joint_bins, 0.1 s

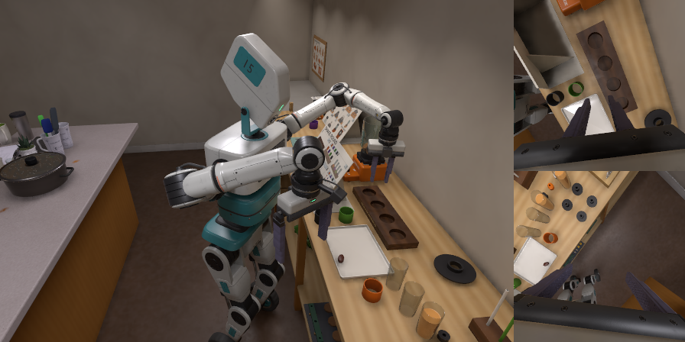R joints 146 52 -121 84 -60 109 -127, 430 -359 361, 0 0 -100, -42 -91 0, 128. L joints 129 42 -123 89 -62 87 -32, 492 270 230, 0 1 -100, 94 35 0, 42. Torso joints 388. Base. Camera 651 -913 932, -46 73 -51, 85 52 -2

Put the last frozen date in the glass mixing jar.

128 128 128 128 128 128 128 255 122 120 130 130 127 121 135 82 128 128 128 128
